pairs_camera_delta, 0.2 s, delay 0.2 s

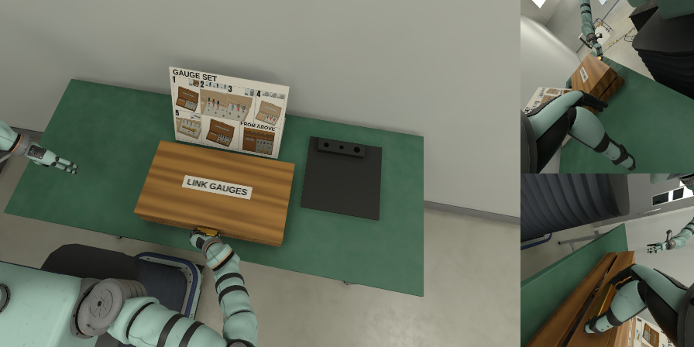R -181 199 1010, 10 -18 98, -98 -19 7, 45, tips 12 -1 105, 12 75 106, 5 38 52. L -657 -19 999, 0 36 93, -98 -19 7, 81, tips 13 11 103, 18 -88 105, 3 -90 105. Base. Camera 1107, 0 -36 -93

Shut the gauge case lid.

R: position x=+0 y=+4 z=+8 rotation rx=-0.6 ry=+0.4 rz=-0.2 grip=-15 thumb thumb_x=-1 thumb_y=+35 thumb_z=-3 index index_x=+4 index_y=-35 index_z=-7 middle middle_x=+0 middle_y=+0 middle_z=+0 | L: position x=+0 y=+0 z=+0 rotation rx=+0.0 ry=+0.1 rz=+0.0 thumb thumb_x=+0 thumb_y=+0 thumb_z=+0 index index_x=+0 index_y=-2 index_z=+0 middle middle_x=+0 middle_y=+0 middle_z=+0 | base forward=+0 left=+0 turn_left=+0.0
